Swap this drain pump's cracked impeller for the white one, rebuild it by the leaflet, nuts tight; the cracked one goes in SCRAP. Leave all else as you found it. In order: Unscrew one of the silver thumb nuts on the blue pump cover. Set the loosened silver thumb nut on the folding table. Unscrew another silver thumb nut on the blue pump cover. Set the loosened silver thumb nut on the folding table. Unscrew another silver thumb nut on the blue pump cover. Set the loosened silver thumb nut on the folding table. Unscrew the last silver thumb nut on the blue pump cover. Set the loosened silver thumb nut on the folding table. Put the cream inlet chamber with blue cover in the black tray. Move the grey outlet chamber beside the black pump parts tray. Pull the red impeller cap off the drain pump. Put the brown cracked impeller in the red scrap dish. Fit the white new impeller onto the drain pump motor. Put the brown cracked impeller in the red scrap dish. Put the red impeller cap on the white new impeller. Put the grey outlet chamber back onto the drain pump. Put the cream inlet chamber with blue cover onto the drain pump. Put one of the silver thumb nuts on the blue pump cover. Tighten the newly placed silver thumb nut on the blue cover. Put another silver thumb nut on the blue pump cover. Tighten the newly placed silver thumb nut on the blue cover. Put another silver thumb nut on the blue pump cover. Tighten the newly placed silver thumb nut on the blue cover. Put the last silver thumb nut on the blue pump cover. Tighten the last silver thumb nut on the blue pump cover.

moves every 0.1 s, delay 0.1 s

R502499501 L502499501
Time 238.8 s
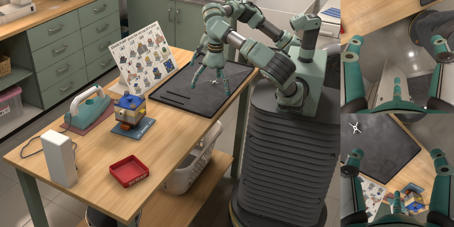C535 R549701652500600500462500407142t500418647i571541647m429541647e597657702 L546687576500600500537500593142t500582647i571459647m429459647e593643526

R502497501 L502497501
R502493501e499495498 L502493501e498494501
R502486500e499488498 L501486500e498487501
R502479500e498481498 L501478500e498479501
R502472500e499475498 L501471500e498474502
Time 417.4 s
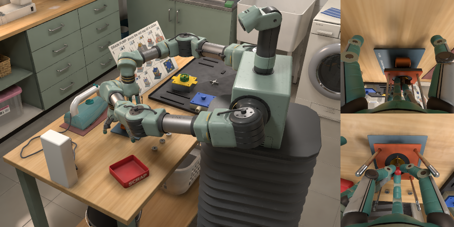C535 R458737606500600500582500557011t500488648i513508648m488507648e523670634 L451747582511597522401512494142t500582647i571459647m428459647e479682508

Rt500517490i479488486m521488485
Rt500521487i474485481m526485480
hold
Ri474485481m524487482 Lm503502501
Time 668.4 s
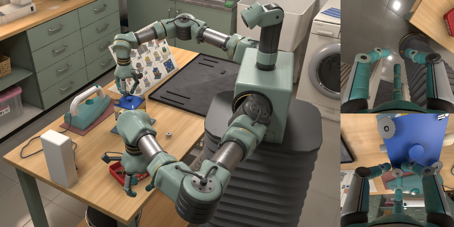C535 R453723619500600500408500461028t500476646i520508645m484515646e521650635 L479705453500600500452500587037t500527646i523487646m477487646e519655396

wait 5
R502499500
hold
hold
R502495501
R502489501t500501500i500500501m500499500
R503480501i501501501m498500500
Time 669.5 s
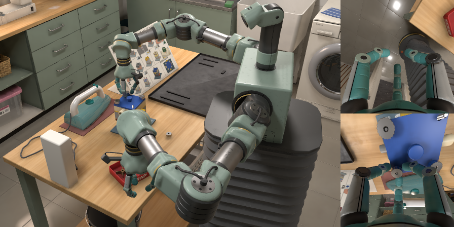C535 R453722619500600500408500460029t500476646i520509645m484515646e521650635 L479705453500600500452500587037t500527646i523487646m477487646e519655396

R505472501500497500500t500499500i501502501m497499500
R513470503500490500500t500499500m496498500
R523474504500479500500i501502500
R536482505500464500500
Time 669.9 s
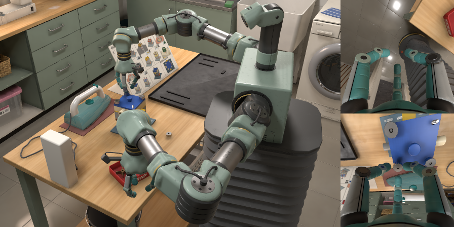C535 R454715619500600500410500456031t500476646i521510646m480513646e522646635 L479705453500600500452500587037t500527646i523487646m477487646e519655396

R547490505500451500500i500501500
R555496503500440500500
R558499499500434500500
R557504493500430500500i500501500
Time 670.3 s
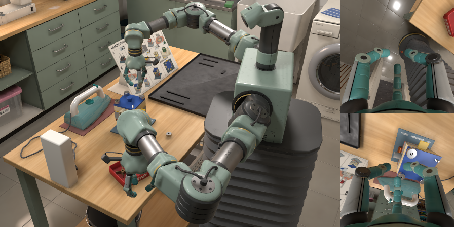C535 R468712621499600500443500418032t500476646i521512646m479513646e532641644 L479705453500600500452500587037t500527646i523487646m477487646e519655396

R554510486500429499500
R550520480500428499500
R546531474500428499500
R542542468500428499500e500513504
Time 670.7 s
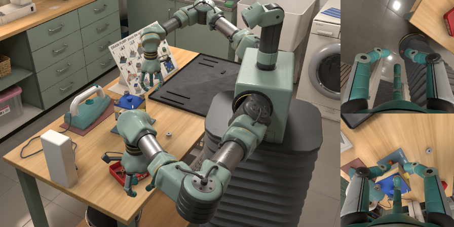C535 R484716616499600501515501401032t500476646i521512646m479513646e542639652 L479705453500600500452500587037t500527646i523487646m477487646e519655396

R538550462499428500500e490517497
R534555456499429500500
R531556451499430500500
R526552449500435500500
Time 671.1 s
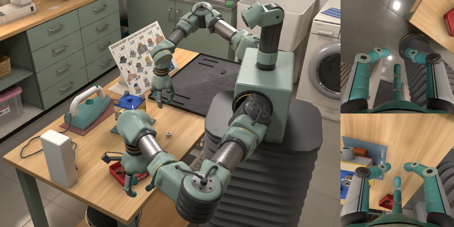C535 R495731605500600500579500439032t500476646i521512646m479513646e541644653 L479705453500600500452500587037t500527646i523487646m477487646e519655396

R521546451500442500500
R514535460500455500500
R510524471499468500500
R506513483499482500500
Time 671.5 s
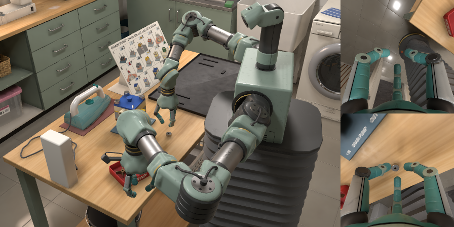C535 R501745591500600501600500494032t500476646i521512646m479513646e530651645 L478705453500600500452500587037t500527646i523487646m477487646e519655396

hold
hold
hold
hold
